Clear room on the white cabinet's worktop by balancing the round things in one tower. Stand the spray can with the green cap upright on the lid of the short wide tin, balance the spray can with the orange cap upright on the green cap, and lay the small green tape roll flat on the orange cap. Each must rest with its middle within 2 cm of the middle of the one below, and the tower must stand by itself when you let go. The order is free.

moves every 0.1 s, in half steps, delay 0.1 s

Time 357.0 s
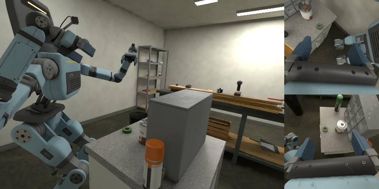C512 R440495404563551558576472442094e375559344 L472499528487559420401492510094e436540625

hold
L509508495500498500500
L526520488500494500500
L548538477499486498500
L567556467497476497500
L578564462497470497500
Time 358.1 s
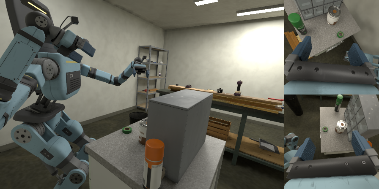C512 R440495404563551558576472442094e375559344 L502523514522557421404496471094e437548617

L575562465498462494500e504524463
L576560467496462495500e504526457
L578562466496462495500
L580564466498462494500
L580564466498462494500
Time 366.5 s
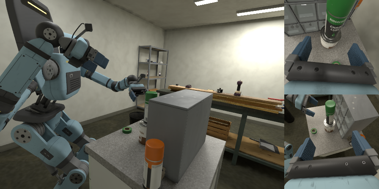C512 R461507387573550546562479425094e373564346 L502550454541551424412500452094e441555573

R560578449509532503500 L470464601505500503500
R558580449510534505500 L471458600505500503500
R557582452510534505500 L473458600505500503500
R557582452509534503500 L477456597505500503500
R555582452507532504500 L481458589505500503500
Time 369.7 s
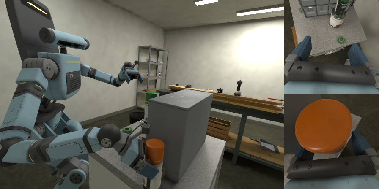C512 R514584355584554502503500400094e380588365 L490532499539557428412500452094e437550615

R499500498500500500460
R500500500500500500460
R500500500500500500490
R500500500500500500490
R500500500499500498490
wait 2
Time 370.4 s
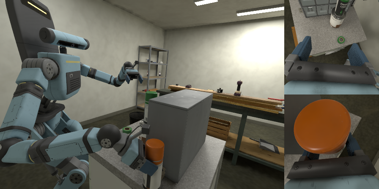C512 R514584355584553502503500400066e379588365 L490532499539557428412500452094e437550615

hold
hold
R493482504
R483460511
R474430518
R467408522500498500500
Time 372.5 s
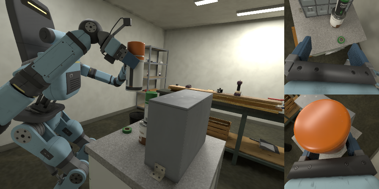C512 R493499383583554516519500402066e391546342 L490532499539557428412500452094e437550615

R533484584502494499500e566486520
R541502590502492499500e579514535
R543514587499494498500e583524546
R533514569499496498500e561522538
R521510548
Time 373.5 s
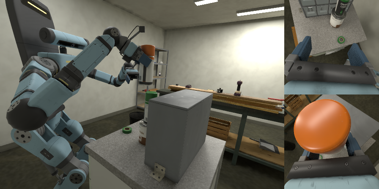C512 R505499410581554521525500403066e414543351 L490532499539557428412500452094e437550615

hold
hold
R506498515
R516500533
R529504554502498499500
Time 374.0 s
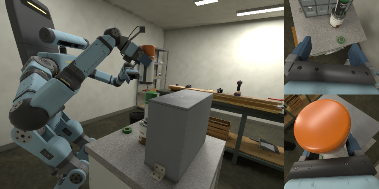C512 R506499412582554521525500403066e415543352 L490532498539557428412500452094e437550615

R535510567499496498500
R531522562499496498500
R523534548
R512542528
R503540512500498500500
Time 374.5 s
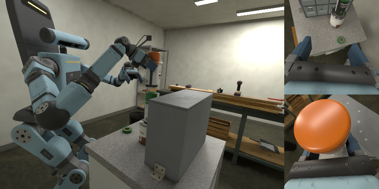C512 R514505427581553523527500404066e426547361 L490532499539557428412500452094e437550615

R501528502
R498516501
hold
R498500501
hold
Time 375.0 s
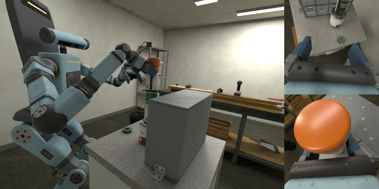C512 R514511428581553524528500404066e423550361 L490532499539557428412500452094e437550615

R500500500
R500500500500500500529
hold
hold
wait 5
R482502495
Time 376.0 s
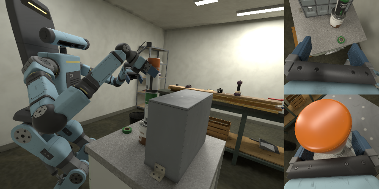C512 R514511428581553524528500404094e423550361 L490532499539557428412500452094e437550615

R460504491
R443516490
R435534492500498500500
R436558502499494502500
R443578511499490504500
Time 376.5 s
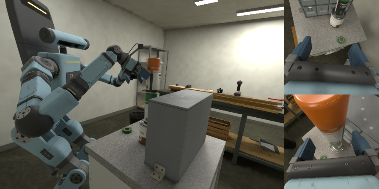C512 R503515426581553524529500404094e413551354 L490532499539557428412500452094e437550615

R451590519499488504500
R457594523497486505500
R462596528497486505500
R465596529499484504500
R465598531499484504500
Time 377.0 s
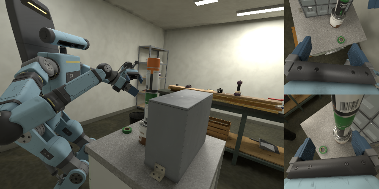C512 R489539431576557532539499408094e395554347 L490532499539557428412500452094e437550615

R467598531497484505500
R470596534497484505500
R473596535497484505500
R476598538497484505500
R478596540497486505500
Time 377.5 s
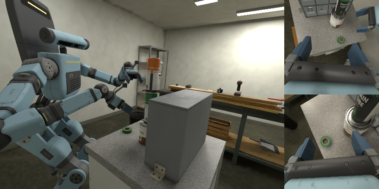C512 R480566441568560542553500415094e386561347 L490532499539557428412500452094e437550615

R482586539499488502500
R486574536499490502500
R492554528499494502500
R497534518
R498516509501498502500
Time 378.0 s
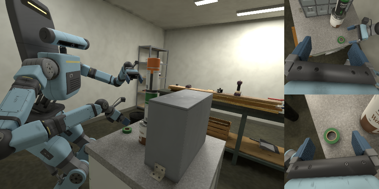C512 R476588450562563548562500421094e383573353 L490532499539557428412500452094e437550615

hold
R500500500
hold
R501502502
R506512507
R512524511
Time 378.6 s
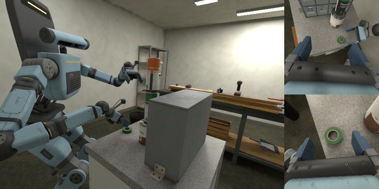C512 R476590452561563549562500422094e383574354 L490532499539557428412500452094e437550615

R522536517
R527544521
R525540520
R519530515
R512524511
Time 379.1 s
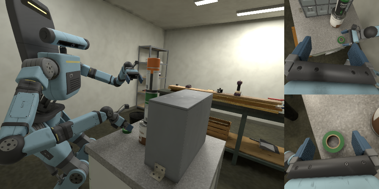C512 R482600456561563549562500422094e386582361 L490532499539557428412500452094e437550615

R508518506
R505510503
hold
hold
R500498500499500498460
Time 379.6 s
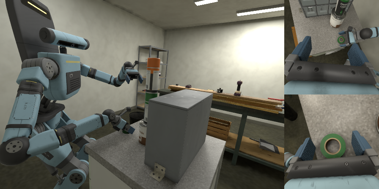C512 R484604458561563549562500422094e387585364 L490532499539557428412500452094e437550615

R500500500500500500460
R500500500500500500460
R500500500500500500460
R500500500500500500460
R500500500500500500490
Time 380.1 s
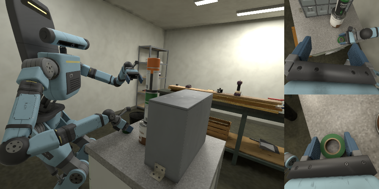C512 R484604458561563548562500422060e386585364 L490532499539557428412500452094e437550615

R500500500500500500490
R500500500500500500490
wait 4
R500478500
R500454500e516482489
R499428498500502500500
R500406500
R502394499500502500500
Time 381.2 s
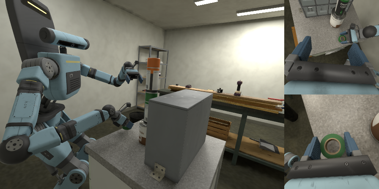C512 R484594458561563548562500421060e389582362 L490532499539557428412500452094e437550615

R503392497500504500500
R503392497500504500500
R505394496500504500500
R505394496500504500500
R507392496500504500500
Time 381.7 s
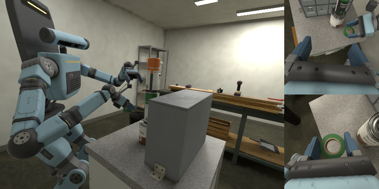C512 R484565457563563546559500419060e401575362 L490532499539557428412500452094e437550615

R508392493500506500500
R508394493500506500500
R510394493500506500500
R512392490500506500500
R514394490500506500500
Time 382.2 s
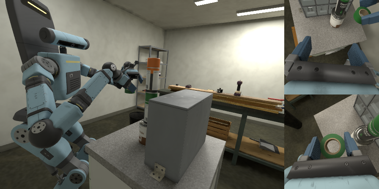C512 R486535455565563543555500416060e418565365 L490532499539557428412500452094e437550615

R515394487
R519394486500504500500
R520396484499506498500
R525398480499506498500
R528400475502506499500
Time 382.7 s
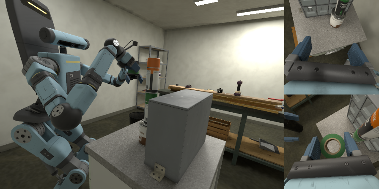C512 R491506452567563539551500414060e434549370 L490532499539557428412500452094e437550615

R535406469502506499500
R540418465500504500500
R535440471499504498500
R527464477
R515484487
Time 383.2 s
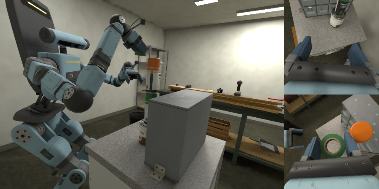C512 R500482444568563537547500412060e442534374 L490532499539557428412500452094e437550615

R505496494500500500500
hold
hold
R512498492
R525494480500502500500
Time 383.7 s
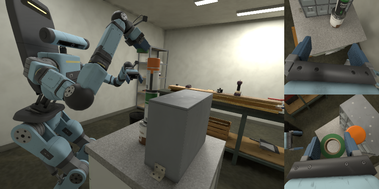C512 R502480442569563536547500411060e443533374 L490532499539557428412500452094e437550615

R542494465
R553498453500502500500
R550508456
R540520465500504500500e495514497
R525528478
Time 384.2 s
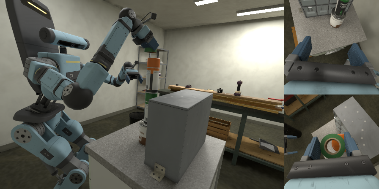C512 R513480433569563536546500411060e442532373 L490532499539557428412500452094e437550615

R512530490
R503522497
R500514500
R500508500
hold
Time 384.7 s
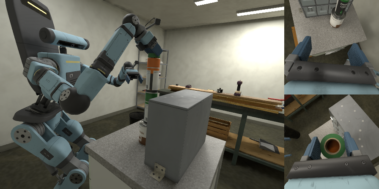C512 R517486429570563534544500410060e440536372 L490532499539557428412500452094e437550615

hold
R500500500500500500535
hold
hold
hold
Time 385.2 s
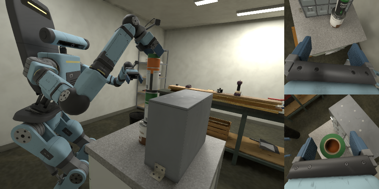C512 R517487429570563534544500410094e440536372 L490532499539557428412500452094e437550615

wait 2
R493496498
R481486491
R461474480
R439464470
R424464462
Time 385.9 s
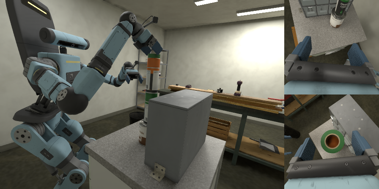C512 R512484427570563534544500410094e438535369 L490532499539557428412500452094e437550615

R417470460
R422478461
R428484463e439478443
R443492471
R458496479
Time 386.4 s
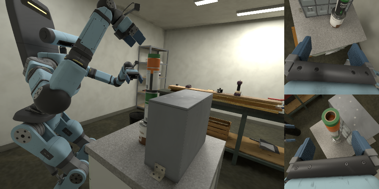C512 R492476417570563534544500410094e426531357 L490532499539557428412500452094e437550615

R478498490
hold
R500500500
hold
hold
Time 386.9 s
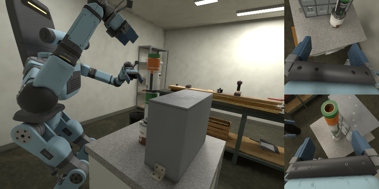C512 R486475414570563534544500410094e421530353 L490532499539557428412500452094e437550615

R500500500
hold
hold
hold
hold
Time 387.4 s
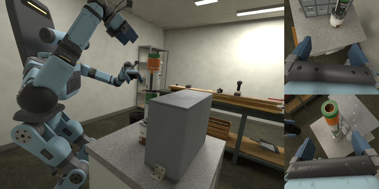C512 R486475414570563534544500410094e421530353 L490532499539557428412500452094e437550615

hold
hold
hold
hold
hold
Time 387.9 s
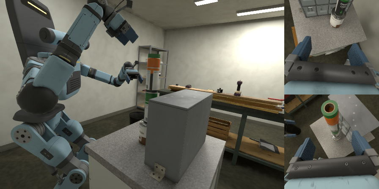C512 R486475414570563534544500410094e421530353 L490532499539557428412500452094e437550615

done
